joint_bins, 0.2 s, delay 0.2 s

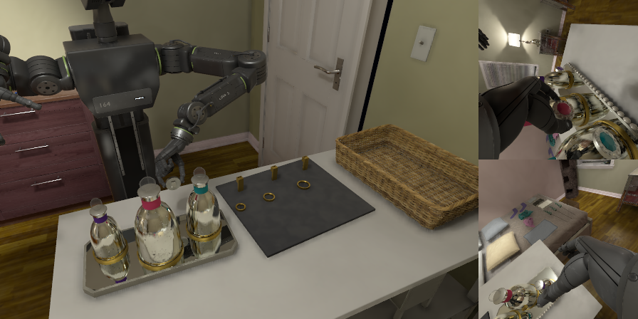R joints 152 80 -120 136 -99 80 -38, 443 -267 376, 55 57 -61, 44 -82 -37, 81, tips 13 -10 103, 18 89 104, 3 90 105, -11 90 102, -24 88 86. L joints 92 43 -105 117 62 -31 -21, 503 27 145, 59 -7 -80, 13 99 1, 24, tips 13 -13 104, 13 -61 105, 5 -37 53, -9 -35 47, -18 -35 43. Torso joints 702. Base. Camera 1203 -150 673, -73 41 -55, 49 87 0

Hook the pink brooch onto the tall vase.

128 128 128 128 128 128 128 255 128 128 128 128 128 128 128 128 128 128 128 128 128 128 128 125 116 131 119 126 125 131 29 128 128 128 128 128 128 128 128 128 128 128 128 128 128 128 128 128 128 128
